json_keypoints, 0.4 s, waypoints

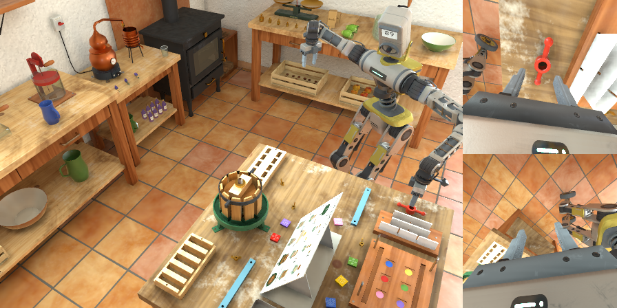R 341 -292 352, 0 0 -100, -100 0 0, 58. L 365 579 79, 1 0 -100, 86 51 0, 58. Base. Camera 1569 1193 1358, -33 -67 -67, -89 46 -3
{"right": {"points": [340.7, -292.2, 471.8, 379.9, -291.9, 351.8, 301.6, -291.8, 351.8]}, "left": {"points": [363.8, 579.0, 199.3, 398.0, 598.7, 79.5, 331.1, 559.3, 79.1]}, "base": [0.0, 0.0, 0.000]}

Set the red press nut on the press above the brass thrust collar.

{"right": {"points": [341.4, -290.8, 472.1, 380.6, -291.5, 352.1, 302.3, -290.9, 352.0]}, "left": {"points": [360.5, 590.4, 188.3, 395.0, 610.4, 68.7, 328.2, 570.9, 67.9]}, "base": [0.2, -0.1, 0.000]}
